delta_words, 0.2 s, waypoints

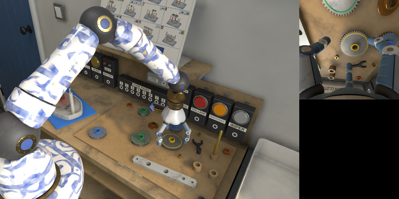R 125 627 697, 0 100 0, 77 0 64, 102, tips 0 -59 147, 51 30 147, -51 30 147. Base. Camera 685, 4 55 84, 100 -7 0

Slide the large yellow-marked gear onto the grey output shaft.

R right 7 down 21 away 9 cw 1 open 1t500500500i500500500m500500500 B500500499
